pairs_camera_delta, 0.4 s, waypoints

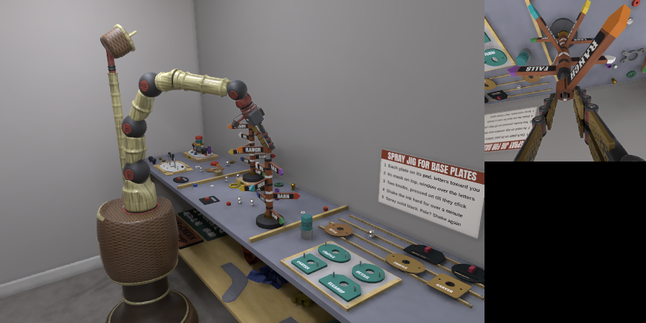R 117 -75 1596, 49 77 41, -36 -25 90, 30. Base. Camera 761, -5 -96 -28

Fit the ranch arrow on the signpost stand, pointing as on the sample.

position x=+1 y=+26 z=+7 rotation rx=+0.0 ry=+0.0 rz=+0.1 grip=+14 | base forward=+0 left=+0 turn_left=+0.0
